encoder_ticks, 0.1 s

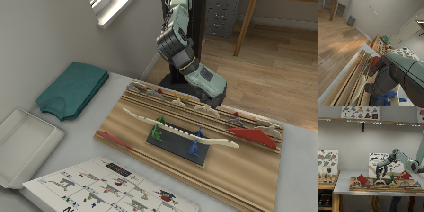R joints 2 11 92 35 -84 -67, 590 106 137, 8 2 -100, 41 91 5, 13, tips 19 33 148, 21 78 150, 8 52 89, -13 48 80. Torso joints 795. Base. Camera 936 26 656, -52 -17 -84, -10 99 -14
2075,2178,3094,2452,1093,1284,13,19,33,148,21,78,150,8,52,89,-13,48,80,795,0,0,2048

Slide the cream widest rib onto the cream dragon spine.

2076,2175,3078,2454,1108,1272,13,20,33,148,21,79,150,8,52,89,-13,49,79,795,0,0,2048
